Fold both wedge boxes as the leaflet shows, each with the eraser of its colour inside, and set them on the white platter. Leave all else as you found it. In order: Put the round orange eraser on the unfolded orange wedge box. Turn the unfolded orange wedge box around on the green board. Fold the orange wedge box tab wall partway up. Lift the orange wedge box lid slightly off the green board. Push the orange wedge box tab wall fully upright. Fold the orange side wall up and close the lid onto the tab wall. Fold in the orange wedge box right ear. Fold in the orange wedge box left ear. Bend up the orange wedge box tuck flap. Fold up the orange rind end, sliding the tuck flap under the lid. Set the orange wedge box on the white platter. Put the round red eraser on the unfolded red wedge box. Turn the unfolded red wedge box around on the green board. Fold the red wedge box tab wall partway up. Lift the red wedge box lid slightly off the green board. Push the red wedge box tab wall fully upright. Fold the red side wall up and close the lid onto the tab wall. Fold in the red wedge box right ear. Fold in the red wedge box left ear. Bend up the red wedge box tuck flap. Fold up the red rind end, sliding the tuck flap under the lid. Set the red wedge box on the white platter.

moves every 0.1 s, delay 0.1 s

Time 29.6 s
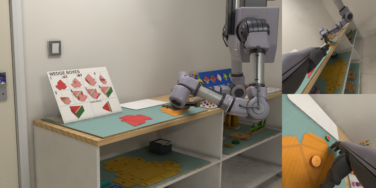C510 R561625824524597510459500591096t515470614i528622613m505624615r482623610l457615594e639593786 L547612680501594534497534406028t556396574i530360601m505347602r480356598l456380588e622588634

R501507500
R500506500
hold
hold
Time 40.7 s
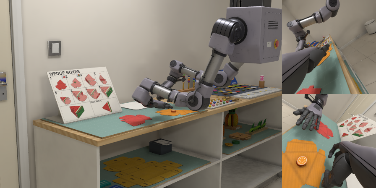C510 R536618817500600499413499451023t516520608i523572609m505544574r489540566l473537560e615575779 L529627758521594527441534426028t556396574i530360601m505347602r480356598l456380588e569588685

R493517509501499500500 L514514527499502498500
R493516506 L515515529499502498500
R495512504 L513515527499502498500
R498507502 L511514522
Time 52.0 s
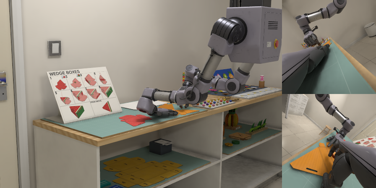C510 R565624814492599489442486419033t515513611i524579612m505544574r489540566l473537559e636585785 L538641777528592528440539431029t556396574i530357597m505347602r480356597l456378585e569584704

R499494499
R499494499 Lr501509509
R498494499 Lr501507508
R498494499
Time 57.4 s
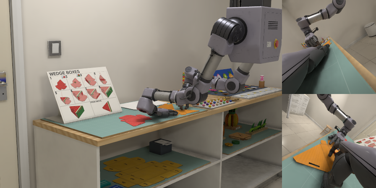C510 R565627816493599489443487419033t515513611i524579612m505544574r489540566l473537559e636584786 L538641777528592527440539430030t556396574i530357596m505346601r480355597l456378585e569584704

R499501495 Li500503503
R499501495 Li500503504m500510510r501507507
Ll500499499
R500500498 Lr501508508
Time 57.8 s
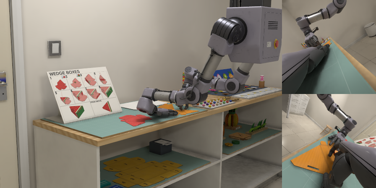C510 R565627814493599489443487419033t515513611i524579612m505544574r489540566l473537559e635585785 L538641777528592527440539431029t556396574i530357597m505346601r480355597l456378585e569584704

R500499498 Li500502502r501507507l500501500
R500498498 Ll500500499
R500497499 Lm500510510r501507508l500501500
R500496499t501501500
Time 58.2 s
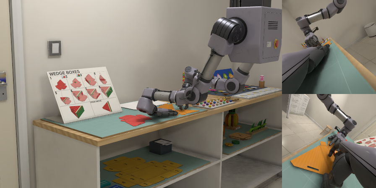C510 R565627814493599489443487419034t515513611i524579612m505544574r489540566l473537559e635585785 L538641777528592527440539431029t556396574i530357597m505347602r480355597l456378585e569584704

R500496499 Li500502503
R500497499
R500497499t501501499
R500497499t501502499
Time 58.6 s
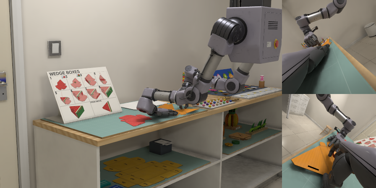C510 R564625814493599489443487419034t515512612i524579612m505544574r489540566l473537559e635585785 L538641777528592528440539431029t556396574i530357597m505347602r480355597l456378585e569584704

R500497499 Li500501502
R500497499 Lm500510511
R499497498
R499497498 Li499503503
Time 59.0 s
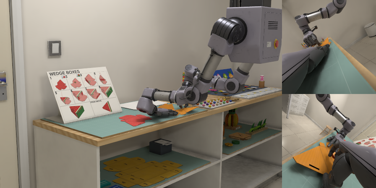C510 R564624814493599489443487419034t515513611i524579612m505544574r489540566l473537559e635585785 L538641777528592528440539431030t556396574i530356597m505346602r480355597l456378585e569584704

R499497498 Li499504504r501508508
R500497498 Li499503503m500512511
R499497498 Li500501501
R499497498t501502499 Lm500511510
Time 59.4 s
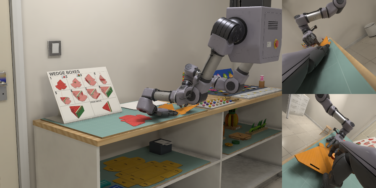C510 R564623814493599489443487419034t515513611i524579612m505544574r489540566l473537559e635584785 L538641777528592528440540431029t556396574i530357598m505347603r480356598l456378585e569584704

R499497498 Lm500510509r501507507
R499497498
R499497498 Li500501501
R499498498
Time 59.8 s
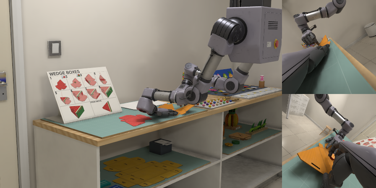C510 R564621814493599489443487419034t516513611i524579612m505544574r489540566l473537559e634584785 L538641777528592528440540431029t556396574i530357597m505347602r480356598l456378585e569584704

R499498498 Li500501501m500511511
R499497498t500502499
R498497498
R498498498 Lm500510511
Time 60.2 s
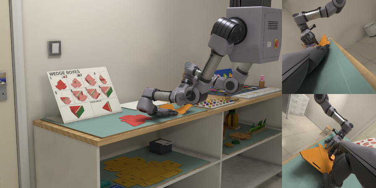C510 R563620814493599489443487419034t515513611i524579612m505544574r489540566l473537559e634584785 L538641777528592528440539431029t556396574i530357597m505347602r480355597l456378585e569584704

R498498498t501502499 Lm500510510
R498497498 Lr501507507
R498497498
R498498498
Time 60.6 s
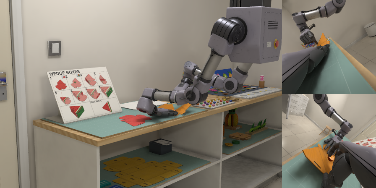C510 R562619814493599489443487419033t515513611i524579612m505544574r489540566l473537559e633584785 L538641777528592528440539431029t556396574i530357597m505347602r480355597l456378585e569584704

R498498498
R498498498 Lr501507508
R498497497
R498498497t500502500
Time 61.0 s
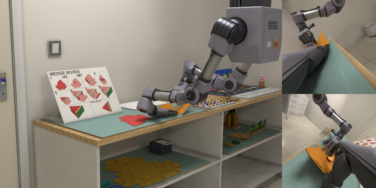C510 R562618814493599489443487419033t516514611i524579612m505544574r489540566l473537559e632583785 L538641777528592528440539431029t556396574i530357597m505347602r480355597l456378585e569584704

R498498498
R498498498 Lr501506507
R497498498t501502500
R499500498 Lr501507507
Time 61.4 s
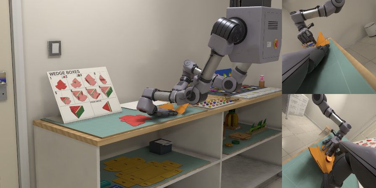C510 R561616813493599489443487419033t515513611i524579612m505544574r489540566l473537559e631583785 L538641777528592528440539431029t556396574i530357597m505347602r480355597l456378585e569584704

R503504499 Lm500510511r501509509
R506506502
R507503506 Lr501506507
R507499510 L501506497m500509509
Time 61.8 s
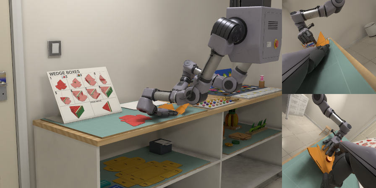C510 R562617814493599489443487419033t516514611i524579612m505544574r489540566l473537559e633583786 L538641777528592528440539431030t556396574i530357597m505346602r480355597l456378585e569584704

R505497513500502500500t500499500 L502504498m500510510r501507507
R500494513499506501500 L502503499495499502500r501509509
R494491511499511501500t499498500 L502502499
R489489511499514501500 L502502499i500500499r501506505
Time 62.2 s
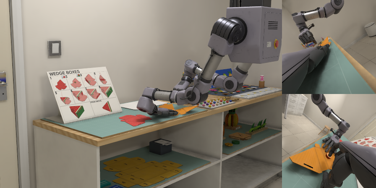C510 R563616818492599489440486421032t516514611i524579612m505544574r489540566l473537559e634583789 L538641777528592527440539430029t556396574i530357598m505347603r480356599l456378585e570584704

R487488512499517501500 Li500499499m500509508
R488488511499516502500 L501504498496499501500r501504503
R492491508499512502500 Lr501503503
R495495505500508501500 L501505498m500506505r501502502
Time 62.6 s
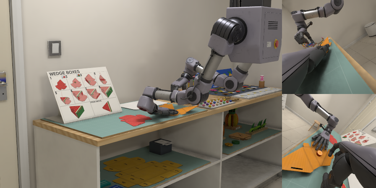C510 R557611823488599489425484436033t515513611i524579612m505544574r489540566l473537559e635583791 L538640777528592527440538430028t556396574i530357597m505350605r480358600l456378585e570584704

hold
R499500500 Lr501502502
Lm500507507
Lr501502503
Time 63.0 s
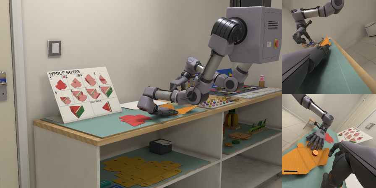C510 R556610825486599490420483442033t515513611i524579612m505544574r489540566l473537559e635583790 L538640777527593526440538429028t556396574i530357597m505349604r480357599l456378585e571584704

Rt504502501i500503501m500500501
Rt526516504i502518504m500499515r500499507l500500502 Lm500506506r501502503
Rt547539496i504540501m500529546r500508533l500500515 Lr501502502
Rt548560480i505550490m500581544r497549553l496524541 Lm500505506
Rt523569464i504540484m500602514r492593533l486568535 Lr501501501
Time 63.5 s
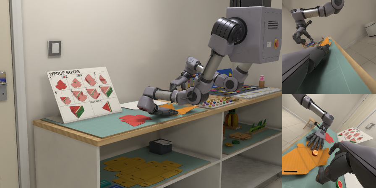C510 R556610824486599490421483442030t553536613i526609617m505554608r489541587l473536569e635583790 L538640777527593526440538429028t556396574i530357597m505349604r480357599l456378585e571584704

Rt496555467m500577486r492592501l483583508 Lm500504505
Ri501509492m500534482 Lm500504504
Rt488510496i500502498m500508494
Rt494498505i499494506m500475515r501494504l499504496 Lm500504504
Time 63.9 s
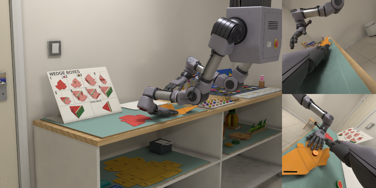C510 R556610824486599490421483442029t561600577i530639600m505648607r481638604l456619589e635583790 L538640777527593526440537429029t556396574i530357597m505347603r480356598l456378585e571584704

Rt492489513i498485514m500420513r505446518l505478515
Rt485483515i498480516m500397473r508405493l514434511 Lr501501502
Rt478483512i498478514m500423444r507412452l517419477
Rr503452443l511442453 Lm500503504r501501502
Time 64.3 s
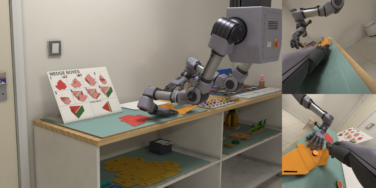C510 R556610824486599490421483442000t548588591i528623615m505552605r488562612l466575604e635583790 L538640777527593526440537429029t556396574i530357597m505347603r480355598l456378585e571584704

Rt489495500i499491504l503480458 Lr501504504
Rt496496501m500500493 Lr501505505
Rt498498501m500501494r500501494l500500495 Lm500503503r501504504
Rt499498501l500500498 Lm500504504r500501500
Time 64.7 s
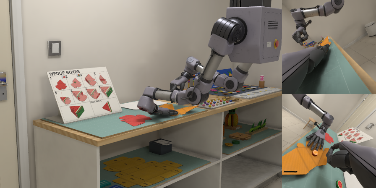C510 R556610825486599490421483442000t533579594i527611621m505539568r489536563l473536556e635583790 L538640777527593526440537429029t556396574i530357597m505347603r480356598l456378585e571584704

Re499504501 L501502499m500503503e504506501
Re499509502 Le505512500
Re498511502 L501503499r501502502e505514500
Lr501501501e504511500
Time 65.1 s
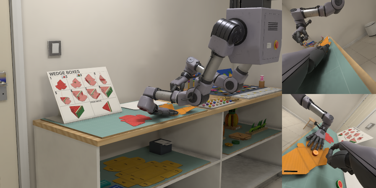C510 R556610824486599490421483442000t533578594i526610621m505540564r489537559l473536555e635586791 L538641777527593525440537429030t556396574i530357597m505346602r480355597l456378585e572588704

Lm500504504
hold
Lm500505504r500501501
hold
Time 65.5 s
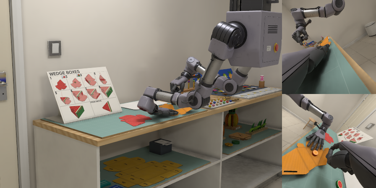C510 R556609825486599490421483442000t533578594i526610621m505540564r489537559l473536554e634587791 L538641777527593525440537429030t556396574i530357597m505346601r480355596l456378585e572589703

Lm500505505
R501502500 Lm500503504r500500501
R505506498502503500500
R511511495504506501500 Lr501501502
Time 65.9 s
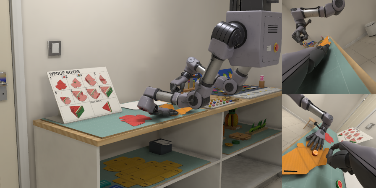C510 R556610825486599490421483442000t533578594i526610621m505540564r489537559l473536554e634587791 L538641777527593525440537429030t556396574i530357597m505346601r480355596l456378585e572589704

R516518491506508502500 Lm500505506r501503504
R518525490507510502500 Lr501503504
R513530492505508501500 Lr501503504
R506530495
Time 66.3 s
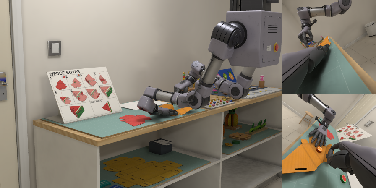C510 R562617822483599500415486450000t533578594i526610621m505540564r489537559l473536554e643592782 L538641777527593525440537429030t556396574i530356597m505346601r480355597l456378585e572589704

R501525499
R500517499 Lm500505506
R501513499 L501499499r501503503
R500510500 L501494499
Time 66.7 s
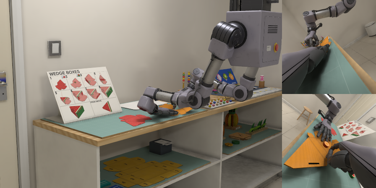C510 R563627821483599502413486452000t533578594i526610621m505540564r489537559l473536554e646594778 L538641777527593525440537429030t556396574i530357597m505346602r480355597l456378585e572589703

R501507500 L499487499497500502500m500504504
L495481499497502504500m500504504r500500499
L487473503497504507500m500498498r500498498
L480468508496505508500m500496495r500498497
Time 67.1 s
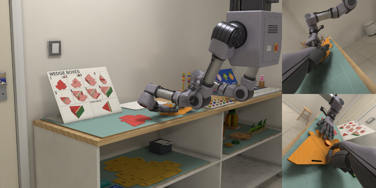C510 R563629821482598501414484452000t533578594i527613620m505540564r489537559l473536554e647594778 L537634777524595522438532429027t556396574i530357597m505352608r480358600l456378585e572589705

Ri500496502 L472474519495506508500
L467486528494507507500m500497497r500499499
Ri499495502 L466492531495507506500
Ri499494503 L468494529495507505500
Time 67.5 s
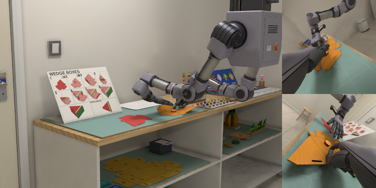C510 R563629821481598501414484452000t533578594i527613620m505540564r489537559l473536554e647594778 L527626784516598515430522432029t556396574i530357597m505347602r480356597l456378585e563580716

L477498520495507505500m500500499
Ri499493503 L488501510496508506500m500499498
Ri499495502 L498508500497508505500
R501505499i499494502 L502513497498507502500m500499498
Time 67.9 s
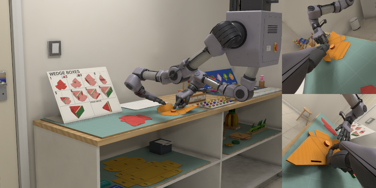C510 R563629821481598501414484452000t533578594i527612621m505540564r489537559l473536554e647594778 L516625792510599507422512439029t556396574i530357597m505348604r480355597l456378585e550561728

Ri499495502 L502513496500505501500m500498497
L502512495502503502500
Ri499494502 L505513493503502502500m500497497
L506512493504501503500
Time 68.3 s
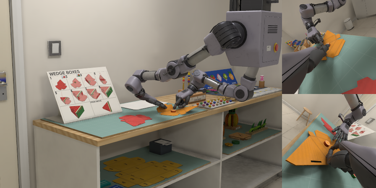C510 R563629821481598501414484452000t533578594i527611621m505540564r489537559l473536554e647594778 L517630791507600506417509446029t556396574i530357597m505348604r480355596l456378585e550559729

L506511492505501504500
R501505499502501498500i499493502 L506507492507500505500m500499498r500501501
L505504493508499505500m500499498r500501501
L505503493508499505500m500501500
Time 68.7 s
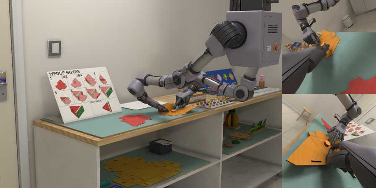C510 R563629821481598501414484452000t533578594i527611621m505540564r489537559l473536554e647594778 L519633789502599514416509447030t556396574i530357597m505346602r480355597l456378585e556569724

L503504495507500504500
Ri499493503 L502507497505500503500
R501503500 L500509498503500502500m500501502
R501499500i499492503 L501512499502500502500i500502502m500500501
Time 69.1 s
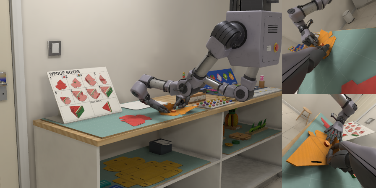C510 R563629821481598501414483452000t533578594i527611621m505540564r489537559l473536554e647594778 L520634788496597524416510447031t556396574i531355595m505346601r480356598l456378585e562577719

R501495500501500497500 L502511498501500502500i500503504
R501491501499500497500 L503509498i499504505m500503504
R501484502497500498500 Lm500503504
R499476503494499498500i500504499 Li499506508m500504505
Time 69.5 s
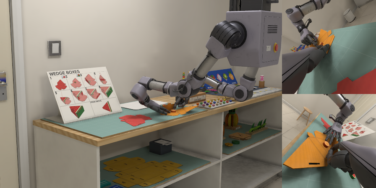C510 R562627821483598501413485452000t533578594i526604623m505540564r489537559l473536554e646594778 L519636788497596527416512447033t556396574i531352591m505343598r480356598l456378585e561578718

R498472503493499499500i501506498
R497473504494499501500i501506498 Li499507508m500504505
R496478503495499503500i500503499 Li499508509m500505506
R495483502496500504500 Li499508510r500499500
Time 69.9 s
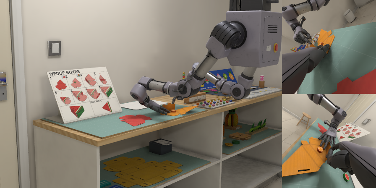C510 R561616822483598492414482452000t533578594i526609622m505540564r489537559l473536554e644592785 L519636788497596528416513447033t556396574i531353592m505344599r480356598l456378585e561578718

R496488501497500504500 Lm500505506
Li499509510m500506506
R501500500 Li498512512m500506507r500501501
Li498512512m500507507r500502502
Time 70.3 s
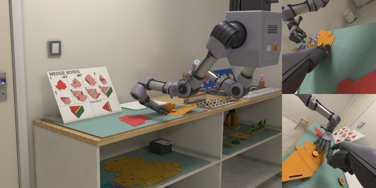C510 R559611823479597488415476453000t533578594i526610622m505540564r489537559l473536554e644591788 L520636788498596528416513447032t556396574i531354593m505345600r480355598l456378585e561577718

L501508498i499511511m500507507
Lm500507507r500500499
Li499510511m500507507r500499498
Li499511512m500507508r500498497
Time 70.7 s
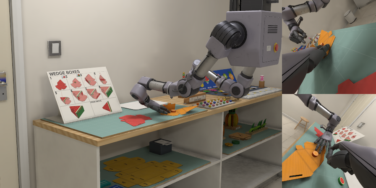C510 R559611823479597488415476453000t533578594i526610622m505540564r489537559l473536554e644591788 L520636788498596528416514448030t556396574i531355594m505346601r480357599l456378585e561577718

Lm500508508
R502501499 Lr500499499
Li498512513m500507507
Li498513513m500507508
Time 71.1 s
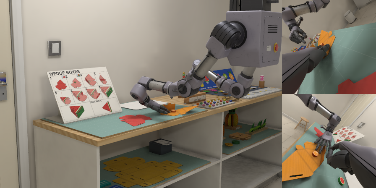C510 R559611823479597488415476453000t533578594i526610622m505540564r489537559l473536554e644591788 L520635788499596528416514448030t556396574i531355595m505347602r480355597l456378585e561577718

Li498513514m500508508
Li498514514m500507508
R502500499 Lm500507507
R511501498 L500509497496499505500
R522503498499501501500 L500510497494499504500r500500501
R536506498498501502500 L501510497493499502500i498513513m500506506
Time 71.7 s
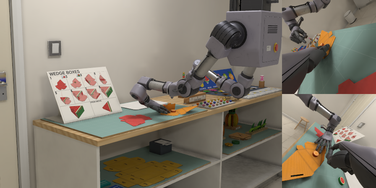C510 R561611823479597488415476453000t533578594i526610622m505540564r489537559l473536554e646591788 L520635788499596528416515448029t556396574i530356596m505347603r480355597l456378585e561577718

R546508498498501503500 L501509496492500502500
R552509497499501503500 L501509496493500502500r500500499
R554509497498501503500 L501509497494499503500r500500499
R553508496498501503500 L500509496495499504500r500498498
